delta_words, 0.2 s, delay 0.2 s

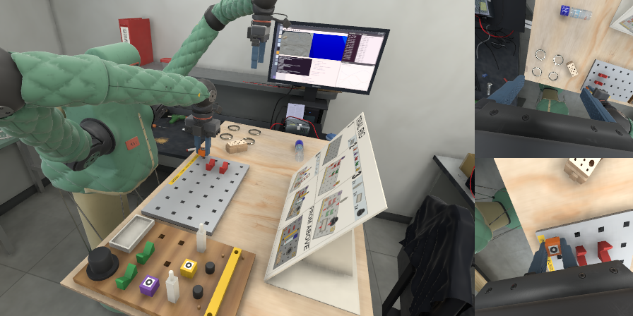R -94 457 791, 0 100 0, 95 0 -32, 25. L 87 180 986, 0 100 0, -27 0 -96, 110. Base. Camera 1581, 3 52 85, 100 -6 0

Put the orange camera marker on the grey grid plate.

R right 3 down 6 close 11 L right 0 B500500500
